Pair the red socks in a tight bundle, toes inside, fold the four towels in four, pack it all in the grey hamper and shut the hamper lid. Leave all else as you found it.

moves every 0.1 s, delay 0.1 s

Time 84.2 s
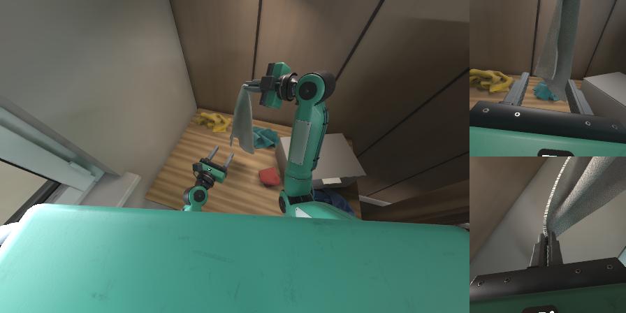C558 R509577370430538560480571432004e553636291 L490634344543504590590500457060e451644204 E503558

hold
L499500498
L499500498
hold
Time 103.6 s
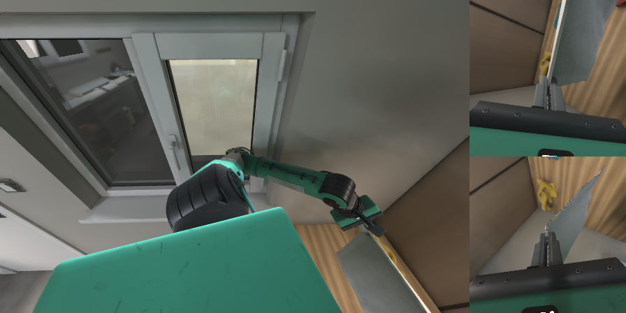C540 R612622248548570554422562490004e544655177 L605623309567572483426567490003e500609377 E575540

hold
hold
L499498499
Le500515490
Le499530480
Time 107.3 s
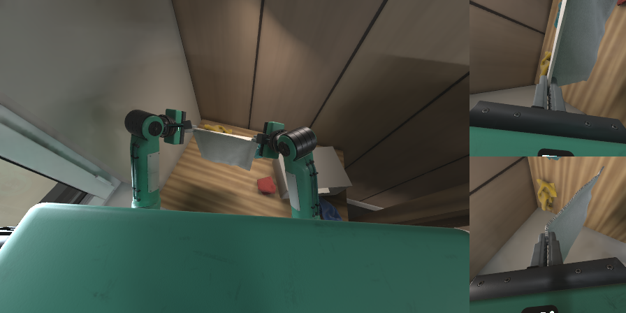C558 R519616348464569562486562423004e565650260 L458618359537572559486567427003e422648268 E503558

hold
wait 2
R499517493498500499500 L499517494498499501500e501504486
R498534487497501499500 L498534488496499501500e500507471
R497542484497501499500 L498542484495500502500e498507465
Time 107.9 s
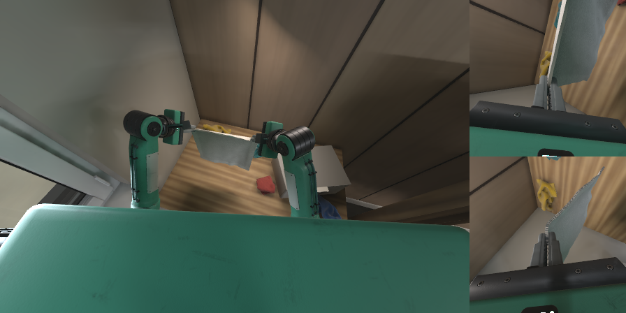C558 R518619347464570561486561422004e565650258 L458620358536572559487566426003e422648266 E503558

R497539485498501500500 L498539486495500502500e497504470
R498537489498501499500 L499537490495499502500e498502476
R498536492497501499500 L499536493495499502500e499502481
R499533496496501500500 L500533496495500502500e500501486
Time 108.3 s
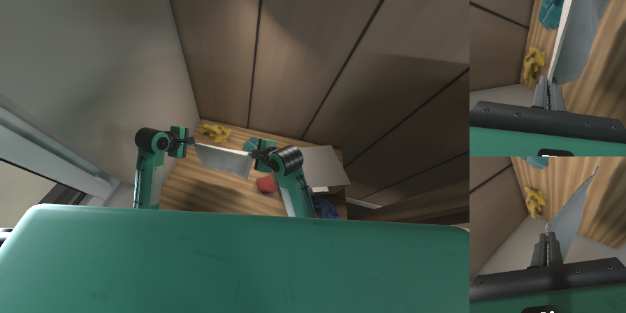C557 R517636342465573559485558420004e568652244 L457637354534577553486560421003e421651253 E503558

R500531497496500500500 L500531498494500501500e500501492
R501527498495500501500 L500527499494500501500e501500497
R501526499494500501500 L500525499494500501500
R501523501494500501500 L500523500494500502500
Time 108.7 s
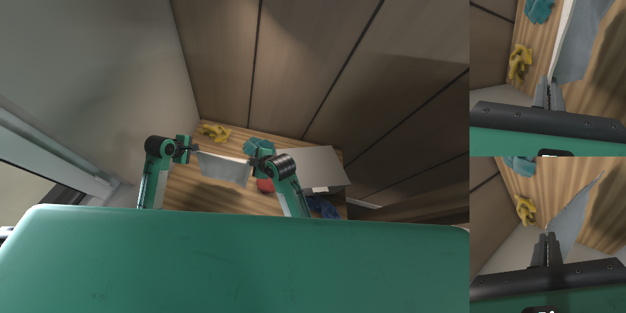C558 R516649341465576555485553416004e570653237 L457650353533582547485553417003e421651248 E503558

R501521502494500501500 L500521502494499502500
R502519506495500501500 L501519507494499501500
R503517511495501500500 L503517512495500501500
R504517518495501500500 L504516519495500501500e507499522
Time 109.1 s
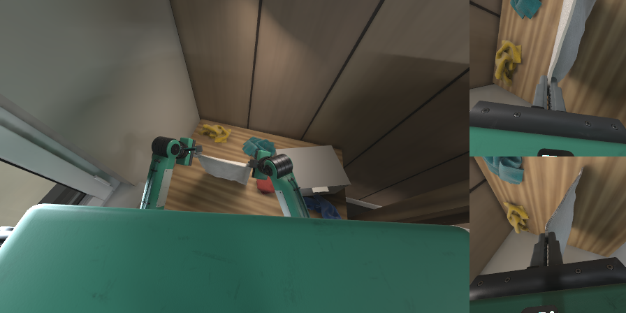C558 R517658343464580548484546412004e569653238 L457660354531586539484546412003e421651250 E503558

R505516522495500500500 L505515523495500501500e509498526
R506515524495500500500 L505514524495500501500e508497528
R506515523495500500500 L505515523495500501500e507496527
R505516522494501500500 L504516522495500501500e507495526
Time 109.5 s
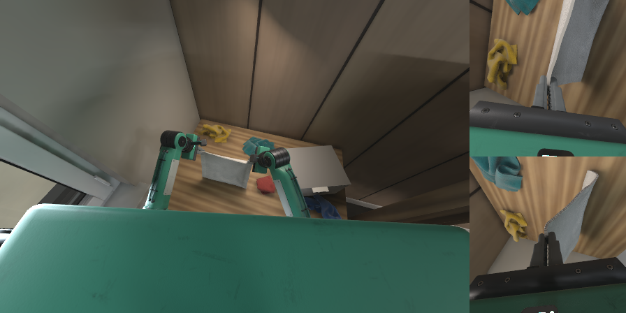C558 R518665352464583542484539409004e568652246 L459667363530589533484539409003e424650260 E503558

R505517521494501500500 L504516522495500501500e507494526
R505517521495500500500 L504516522495500501500e507493527
R505518522495500500500 L504517522495499501500e508493527
R505517522495500500500 L505516522495499502500
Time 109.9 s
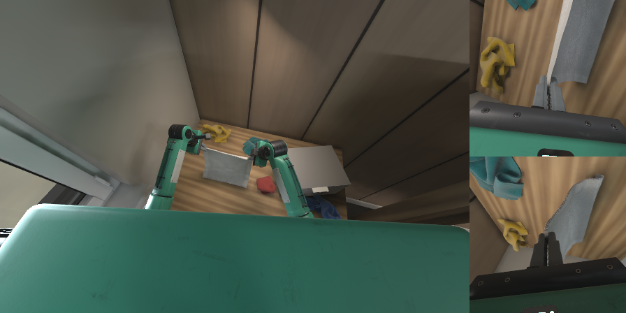C558 R520673361464587535483531406004e567651256 L461674372529592526483531407003e427648271 E503558

R505516521495501500500 L505516522495500502500
R505515521495501500500 L504515522496500501500
R505515520496500500500 L503515520496500501500
R505514520496500500500 L503513520496500501500
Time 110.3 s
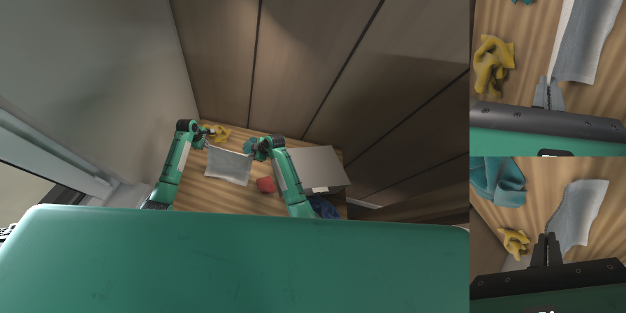C558 R522680370464589529483524404004e565648266 L462682382528594519483524405003e430644281 E503558

R505513519496500499500 L504512520497500501500
R505513519496501499500 L504512520497499501500
R505513518496501499500 L504512519497499501500
R504512518496500499500 L503511518496500501500
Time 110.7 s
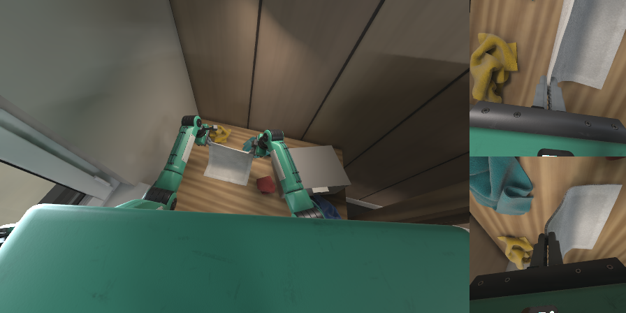C558 R523686379465591523483518403004e564645275 L464688390527595514483519403003e432639291 E503558

R504510517497500499500 L503510517497500501500
R503506510e501491517 L502506510498500501500
hold
R501498498500500500500
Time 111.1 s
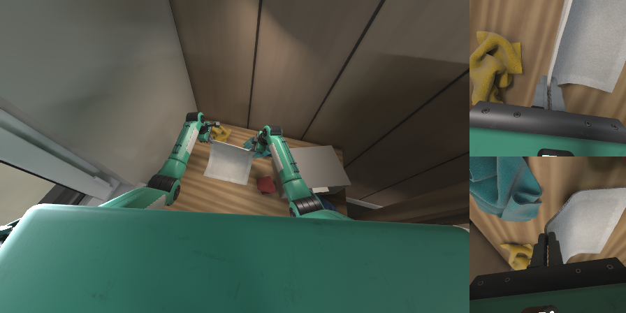C558 R525691386466592519482514403004e563641283 L465693397526596509482514403003e435633300 E503558

hold
hold
hold
R500500500 L500499501
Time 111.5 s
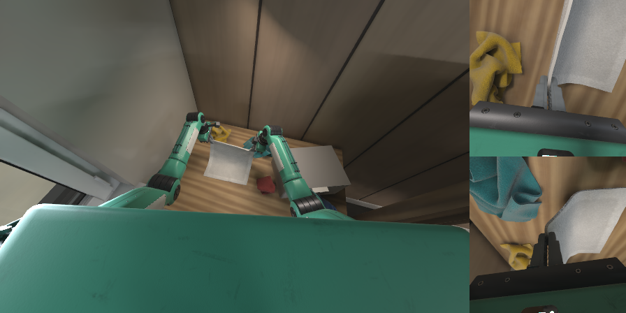C558 R525691386465592519482514403004e564641284 L465693397525596509482514403003e435634301 E503558

R499500500 L500499501
hold
hold
hold
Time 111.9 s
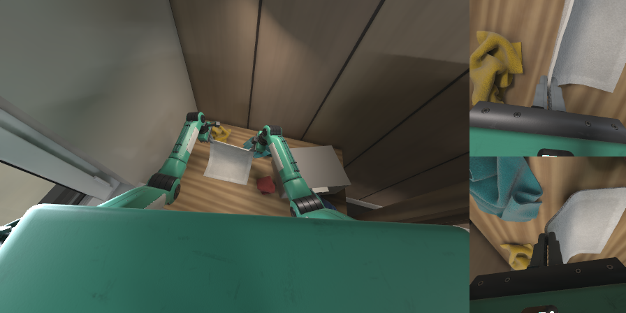C558 R524691386465592519482514403004e563641284 L465693397525596509482514403003e435633301 E503558

hold
R498501489503500499500 L498501490503500499500
R495502480506500499500 L495503482506500498500
R494503473508500498500 L493504476508500498500
R493502474509500498500 L493503476509500498500e494519467
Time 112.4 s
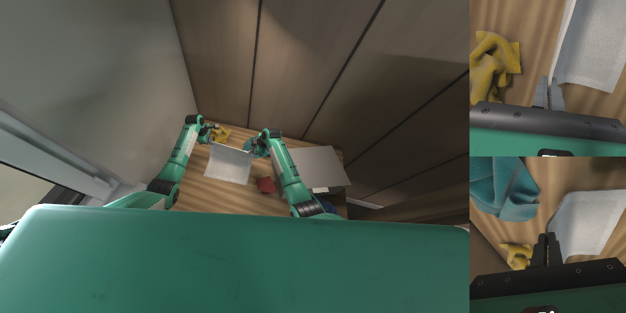C558 R523692382466591522483517403004e564643278 L464694394527596513483518403003e433637294 E503558

R493505475508500499500 L493505477508500499500
R494506477508500499500 L494506479508500499500
R494507478508500499500 L494507479508500499500
R493508477508500498500 L494508478508500498500
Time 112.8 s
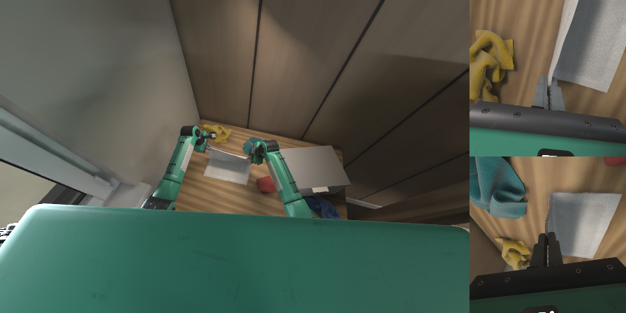C558 R521694373468589533483529406004e564649265 L462696386529593524483530406003e430645281 E503558

R492508476508500498500 L493508478508500498500
R492508476508500499500e502505471 L492508478508500499500
R493510478508500499500e503504473 L493510479508500499500
R494511479507500499500 L494512481507500499500
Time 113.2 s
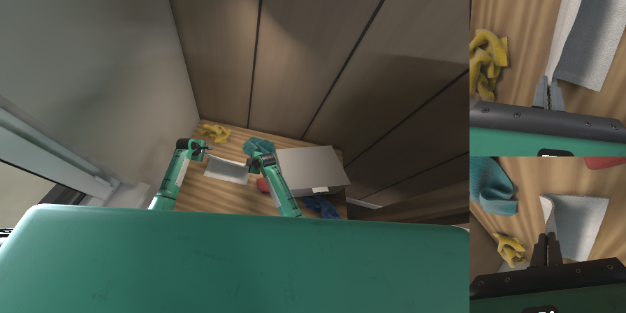C558 R518698364470585543484540410004e565652251 L459699377530589534484540410003e427649267 E503558

R495514480507500498500 L495514481507500498500
R494516480507500498500 L494515482508500498500
R494517481508500499500 L494517483508500499500e498503474
R495517483507500499500 L495518485507500499500e499502478
